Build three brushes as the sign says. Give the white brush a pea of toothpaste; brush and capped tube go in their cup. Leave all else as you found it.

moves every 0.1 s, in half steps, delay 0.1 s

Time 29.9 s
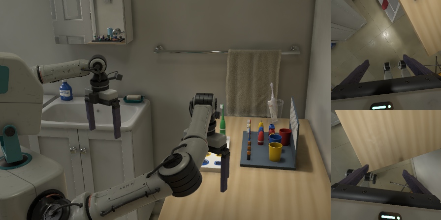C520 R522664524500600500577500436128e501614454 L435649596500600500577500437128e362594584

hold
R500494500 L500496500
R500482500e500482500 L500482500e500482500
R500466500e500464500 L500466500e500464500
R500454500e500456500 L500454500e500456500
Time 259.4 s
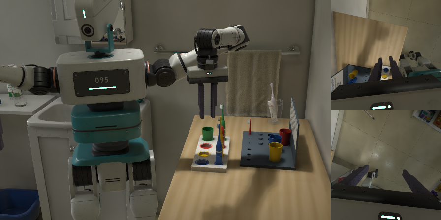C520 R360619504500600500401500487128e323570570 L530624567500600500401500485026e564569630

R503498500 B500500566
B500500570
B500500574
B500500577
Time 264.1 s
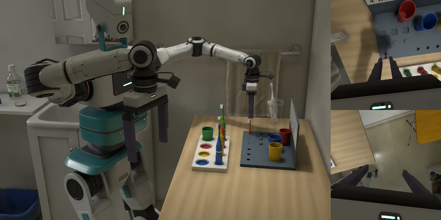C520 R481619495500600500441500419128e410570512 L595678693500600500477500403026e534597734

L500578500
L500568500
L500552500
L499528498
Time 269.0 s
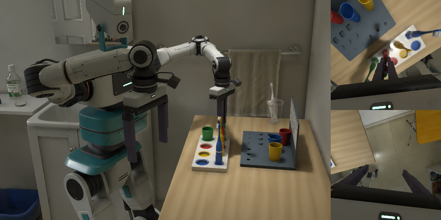C520 R481619495500600500441500419128e410571512 L555668655500600500434500425011e538595728

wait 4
L500504500
L500508500
L498512501
L498514501
L501516502
L500518503
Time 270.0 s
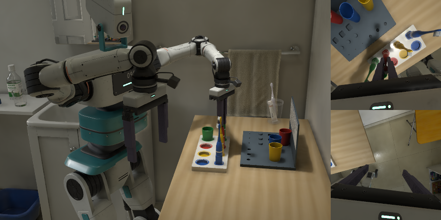C520 R481619495500600500441500419128e410571512 L555669655501600500434500425011e538595728

L498520501
L498522501
L500526503
L500528503
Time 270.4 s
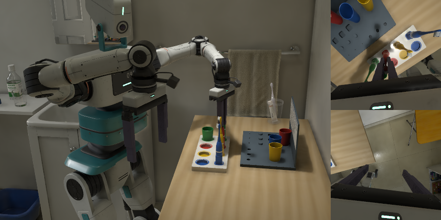C520 R480619495500600500441500419128e410571512 L555670655501600500434501425011e538595728

L498524504
hold
hold
L500518503
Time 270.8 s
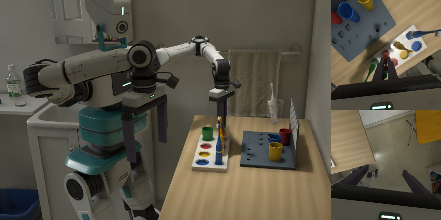C520 R480619495500600500441500419128e410571512 L555670655501600500434501425011e538595728

L498512504
L498506504
L500500503501500502515
hold
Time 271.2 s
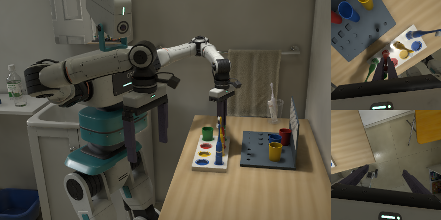C520 R481619495500600500441500419128e410571512 L555670655501600500434500425011e538596728

hold
hold
hold
hold
L500472500
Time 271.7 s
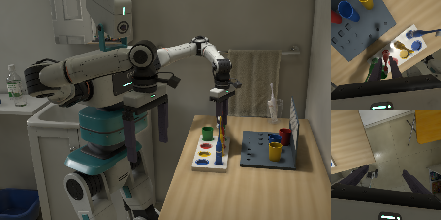C520 R481619495500600500441500419128e410571512 L555670655500600500434500425026e538595728

L500442500
L499420498
L500406500
L500400500
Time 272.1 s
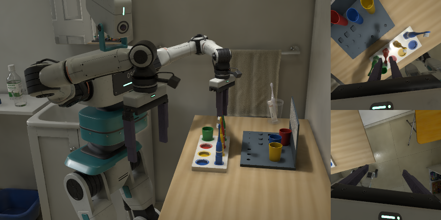C520 R481619495500600500441500419128e410571512 L555656655501600500434500425026e538594728

L505404496e505466485
L525432483500490500500e513466473
L550468470500480500540e521470460
L567512461501474502500
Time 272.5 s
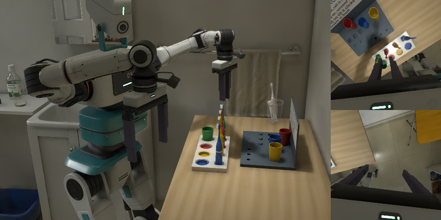C520 R481619495500600500441500419128e410570512 L559638653501600500438500422026e539587725

L573542456500470500500
L576554453500468500500
L577554454499468498500
L577556454499470498500
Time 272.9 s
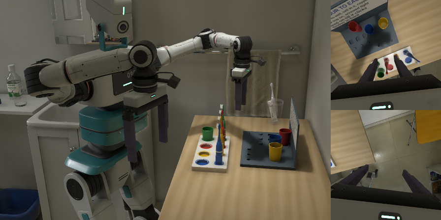C520 R481619495500600500441500419128e410570512 L575647643499600501457500410066e546585713

L577556454499470498500e525504434
L577556454500470497500
L577554454500470497500
L574556454499470498500
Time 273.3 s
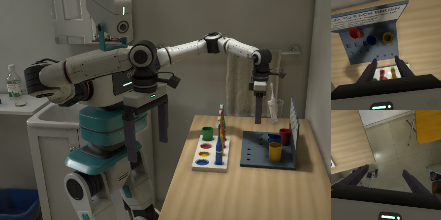C520 R481619495500600500441500419128e410570512 L592659633499600501479501402066e551586698

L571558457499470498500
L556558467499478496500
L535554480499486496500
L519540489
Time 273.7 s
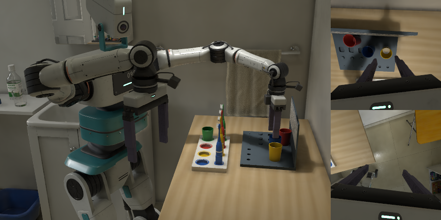C520 R481619495500600500441500419128e410570512 L605671625499600500498500400066e555593680

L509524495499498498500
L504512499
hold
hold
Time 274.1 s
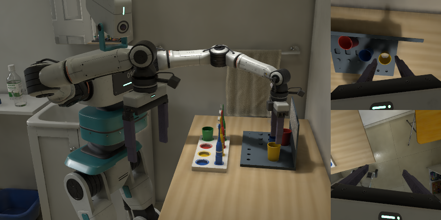C520 R481619495500600500441500419128e410570512 L607675624500600500500500400066e555596677

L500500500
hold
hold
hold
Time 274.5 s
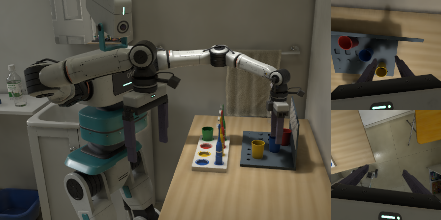C520 R481619495500600500441500419128e410570512 L607676624500600500500500400066e555596677

hold
L475500511500508500500
L452500521500516500500
L444500524500518500500
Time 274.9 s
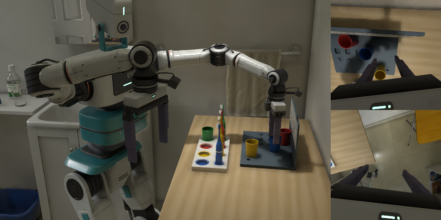C520 R481619495500600500441500419128e410570512 L603676625500600500495500400066e555596680

L447500525500518500500
L462500517501512502500e495488534
L479500510501508502500
L490500504
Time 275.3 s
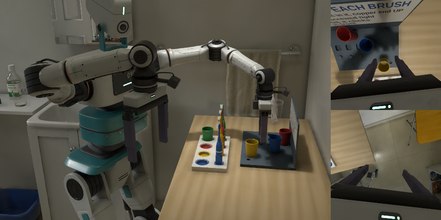C520 R481619495500600500441500419128e410570512 L594675630501600500484500401066e554593692

L494500502
hold
L500500500
hold
hold
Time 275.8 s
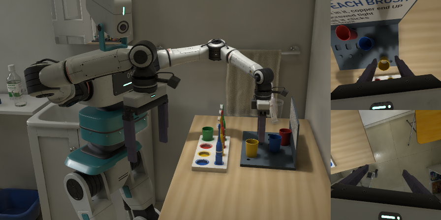C520 R481619495500600500441500419128e410570512 L592675630500600500483500401066e554593693

hold
L487500509
L472500516
L469500519
L473500518
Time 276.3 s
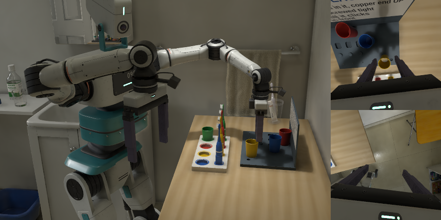C520 R481619495500600500441500419128e410570512 L589676632500600500483500401066e553593696

L481500511
L488500508
hold
L498500501
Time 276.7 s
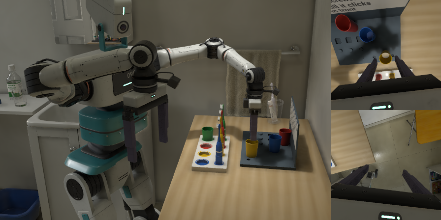C520 R481619495500600500441500419128e410570512 L585676635500600500483500401066e552593701

hold
L499500498
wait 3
L498524501
L498546501
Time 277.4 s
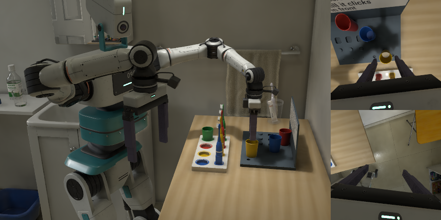C520 R481619495500600500441500419128e410570512 L585676635500600500483500401066e552593701

L498552501
L500542500
L500524500
hold
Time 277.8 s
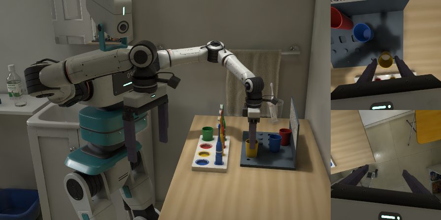C520 R481619495500600500441500419128e410570512 L584686635500600500483500401066e552596699

hold
L500500500500500500485
hold
hold
hold
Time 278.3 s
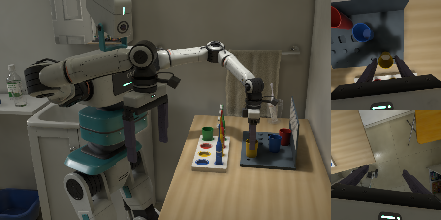C520 R481619495500600500441500419128e410570512 L584686635500600500483500401060e553597699

hold
hold
L500500500500500500497
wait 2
L496472501
L490442501e493470514
L479418503
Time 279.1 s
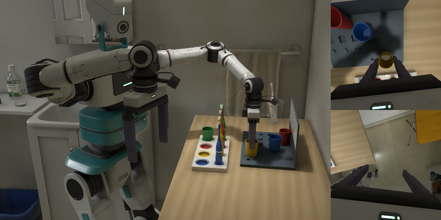C520 R481619495500600500441500419128e410570512 L584684635500600500483500401053e552596700

L466406503500502500500
L456402504
L453404507
L451406505
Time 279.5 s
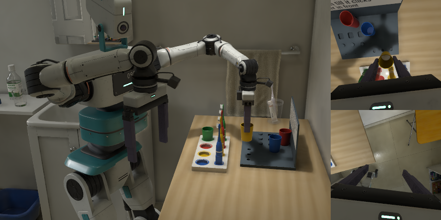C520 R481619495500600500441500419128e410571512 L577664636501600500482500402053e550589706

L451406505501502502500
L447408506e488466510
L439416506e487464509
L422440507501502502500
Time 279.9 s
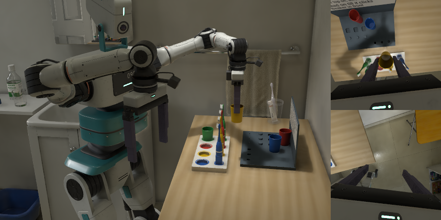C520 R481619495500600500441500419128e410571512 L566643637501600500482500402053e547582710

L407466509
L400492510501502502500
L406518510
L431556506500502503500e499512508
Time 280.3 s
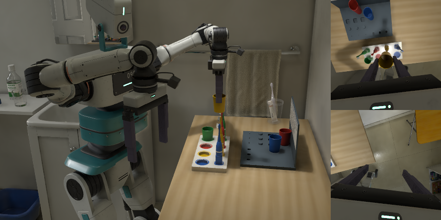C520 R481619495500600500441500419128e410571512 L547635639501600501480501402053e544579713

L460590503e505526506
L480606501e508534501
L489608502e509534498
L490606501e510534494
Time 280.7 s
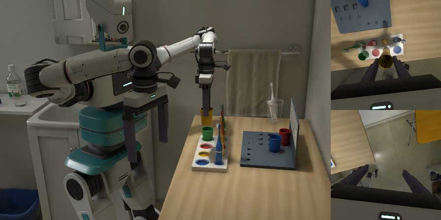C520 R481619495500600500441500419128e410571512 L536652640500600501480501402053e545583714

L490602501e511530488
L492588499e511528488
L494570500
L498546501
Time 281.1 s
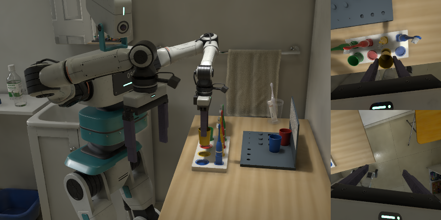C520 R481619495500600500441500419128e410571512 L534674640500600501479501402053e548590712

L500526500
L500512500
hold
L500500500
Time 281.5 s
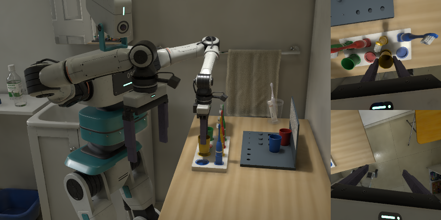C520 R481619495500600500441500419128e410570512 L534681640500600501479500402053e548593711

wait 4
L500502500
L502506499
L502510499
L500510500
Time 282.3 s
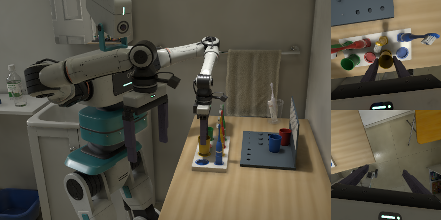C520 R481619495500600500441500419128e410571512 L534682640500600500479500402053e548593711

L500510500
L500510500
L500510500
L500510500
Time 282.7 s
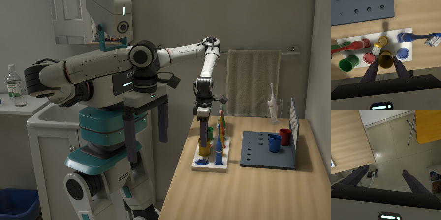C520 R481619495500600500441500419128e410570512 L534684640500600500479500402053e549594710

L500510500
L500508500
L500508500
L500510500
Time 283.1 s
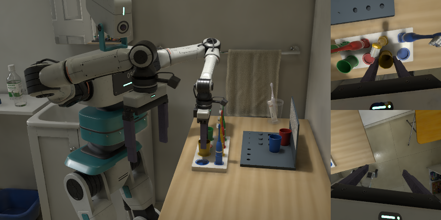C520 R481619495500600500441500419128e410570512 L534687640500600500479500402053e549595710

L500508500
hold
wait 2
L500500500500500500513
hold
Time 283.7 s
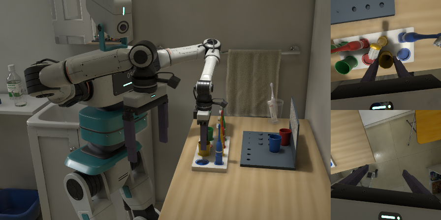C520 R481619495500600500441500419128e410570512 L534688640500600500479500402053e549596709

hold
hold
hold
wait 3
L502472499
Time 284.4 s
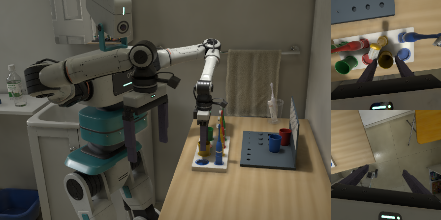C520 R481619495500600500441500419128e410570512 L534688640500600500479500402066e549596709

L506440500500496500500
L514414501500486500500e487466519
L523398502500478500500e484458522
L530390501500472500500
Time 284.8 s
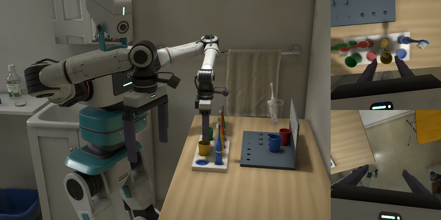C520 R481619495500600500441500419128e410570512 L536673640500600500487500401066e548591712

L534390502501466502500
L545400503501454502500
L556416504502444499500
L568452505502434499500
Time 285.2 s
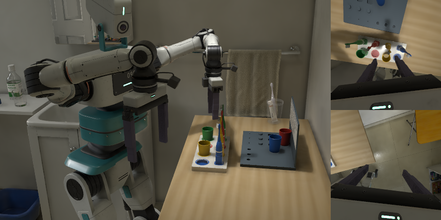C520 R481619495500600500441500419128e410571512 L545650641500600500517500401066e544585716

L575488504500428500500e500492494
L578510504500426500500
L578516504502424499500
L578524504502424499500
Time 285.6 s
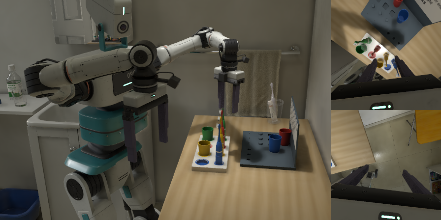C520 R481619495500600500441500419128e410570512 L561648642499600500566501425066e544583715

L578528504499426498500
L578532504499426498500
L576534505500426497500e510500475
L576534503500426497500
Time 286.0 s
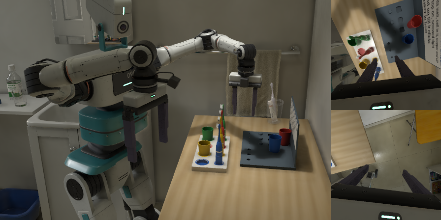C520 R481619495500600500441500419128e410570512 L579654643499600500597501474066e547585711

L576534503500426497500
L575536504500426500500
L576536505499426498500
L578536504500426497500
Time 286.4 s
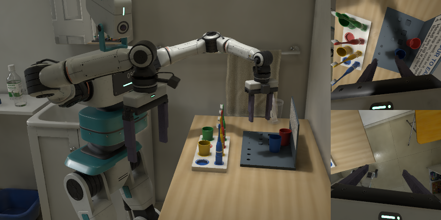C520 R481619495500600500441500419128e410571512 L595662644499600500595501531066e550586704

L574536502500428497500
L559542501500442497500
L541546502500460497500
L521538500499478498500
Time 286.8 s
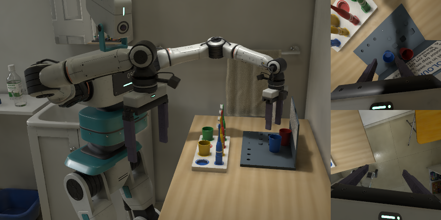C520 R481619495500600500441500419128e410571512 L610671645500600500569500572066e553591693

L510524499499492498500
L503510500
L502504499
hold
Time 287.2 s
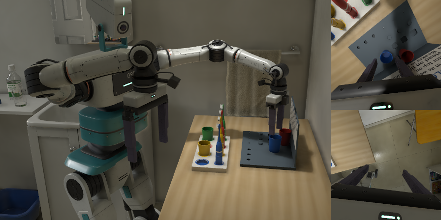C520 R481619495500600500441500419128e410571512 L612675645500600500564500577066e554594690

hold
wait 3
L500524503500498500500e502504496
L501546504
L501550502
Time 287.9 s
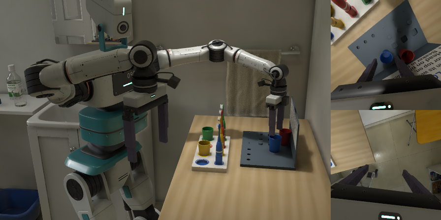C520 R481619495500600500441500419128e410571512 L612677645500600500564500577066e554594690

L500542500
L500524500
L500508500
hold
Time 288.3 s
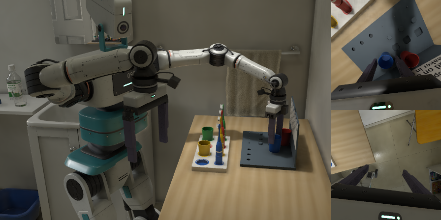C520 R481619495500600500441500419128e410571512 L612686645500600500564500577066e554598689

L500500500501500502485
hold
L500500500500500500500
hold
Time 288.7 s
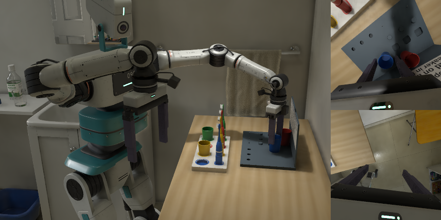C520 R481619495500600500441500419128e410571512 L612686645499600500564500577063e555598688

hold
hold
L496470498500500500497
L489442496
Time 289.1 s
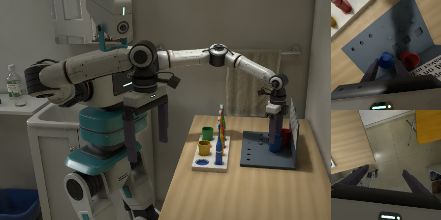C520 R481619495500600500441500419128e410571512 L612686645500600500564500577053e554598688

L468426491500502500500
L447422485500504500500
L432426480500506500500
L421434479501506502500
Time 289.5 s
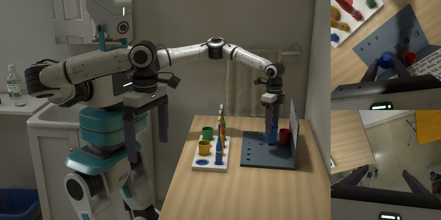C520 R481619495500600500441500419128e410571512 L605672643500600500565500576053e553590695

L417436477501506502500e485462529
L418436476500506503500
L417438477500506503500
L417438477500506503500
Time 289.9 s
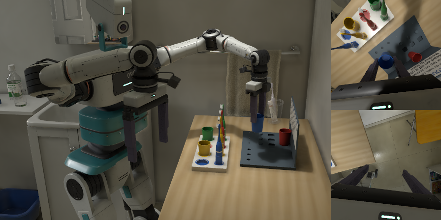C520 R481619495500600500441500419128e410570512 L588657638501600500568499573053e549582702

L418436476501508502500
L417438477501508502500
L414442474500506503500
L411450474500506503500e489466491
